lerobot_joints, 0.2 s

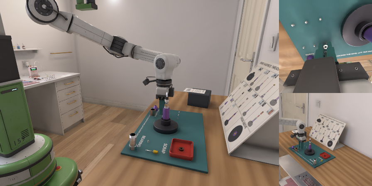R joints -55 66 93 74 -67 -81 -22, 845 105 37, 0 0 -100, 0 -100 0, 13. Torso joints 481. Base. Camera 965 -584 340, -31 90 -29, 95 32 0
{"j1.pos": -54.7, "j2.pos": 65.7, "j3.pos": 92.9, "j4.pos": 74.2, "j5.pos": -67.1, "j6.pos": -80.8, "j7.pos": -22.1, "grip.pos": 14, "t1.pos": 480.7, "forward.pos": 0.0, "left.pos": 0.0, "turn_left.pos": 0.0}

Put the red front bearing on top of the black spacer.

{"j1.pos": -55.0, "j2.pos": 69.7, "j3.pos": 91.7, "j4.pos": 78.2, "j5.pos": -70.4, "j6.pos": -84.2, "j7.pos": -24.6, "grip.pos": 11, "t1.pos": 480.5, "forward.pos": 0.0, "left.pos": 0.0, "turn_left.pos": 0.0}
